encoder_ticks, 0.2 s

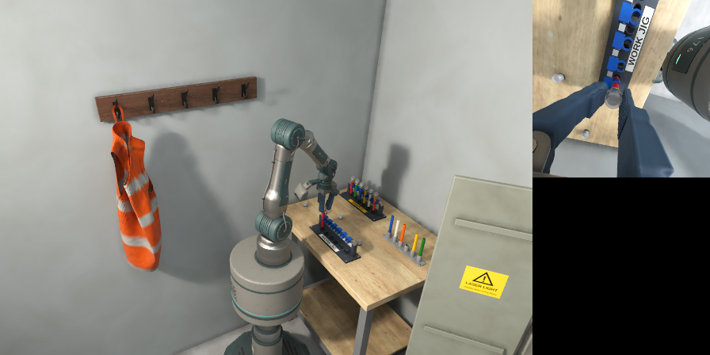R joints -28 5 131 1 44 -73, 346 174 143, -2 0 -100, -98 -18 2, 23. Torso joints 192. Base. Camera -385 -1270 1218, 25 84 -49, 96 -29 0
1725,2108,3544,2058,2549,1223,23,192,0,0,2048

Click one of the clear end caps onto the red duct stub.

1725,2126,3556,2058,2519,1222,0,192,0,0,2048
